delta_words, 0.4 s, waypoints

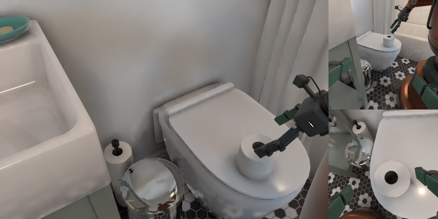R 262 581 497, -47 84 27, 59 7 80, 138. L -144 452 54, 53 42 74, 74 19 -65, 138. Camera 1194, -2 69 73, 100 4 0

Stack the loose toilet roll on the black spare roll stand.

R right 27 down 21 near 9 tipnear 2 cw 3 tipright 9 L right 0
